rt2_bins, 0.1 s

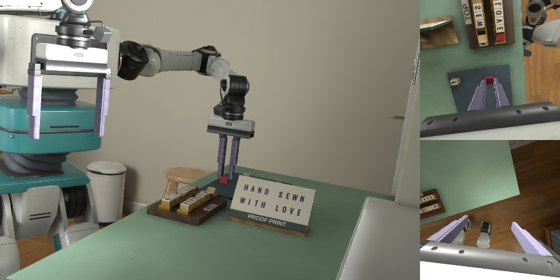R 417 -141 227, 0 0 -100, 0 -100 0, 128. L 316 427 62, 0 1 -100, -90 -43 0, 21. Base. Camera 1331 -632 418, -71 68 -17, 68 73 11

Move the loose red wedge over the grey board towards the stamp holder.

0 128 128 128 128 128 128 0 128 128 123 128 128 128 255 128 128 128
